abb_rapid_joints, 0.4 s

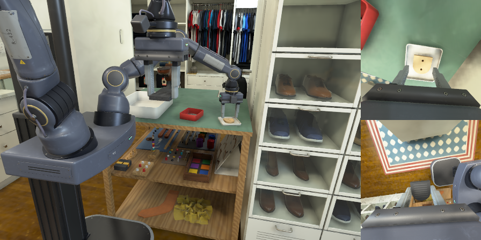R joints 2 7 15 94 -21 83 -69, 402 -218 1122, 0 0 -100, -100 9 0, 49. L joints 23 50 3 61 -25 63 -82, 574 439 861, 0 0 -100, 94 33 0, 62. Torso joints 510. Base. Camera 549 -725 1243, -19 92 -34, 98 20 1
T_ROB_R: MoveAbsJ [1.9,6.9,14.7,94.5,-20.9,83.5,-69.0], vmax, fine, tool0;
T_ROB_R: g_MoveTo 49.4;
T_ROB_L: MoveAbsJ [23.2,50.2,3.2,61.2,-24.6,62.8,-81.8], vmax, fine, tool0;
T_ROB_L: g_MoveTo 62.4;
Set_torso [509.6];
Set_base [0.0,0.0,0.0];

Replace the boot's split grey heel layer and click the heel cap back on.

T_ROB_R: g_MoveTo 39.0;
T_ROB_L: MoveAbsJ [24.3,50.4,3.9,60.1,-24.9,63.5,-85.3], vmax, fine, tool0;
Set_base [-0.1,0.0,0.0];
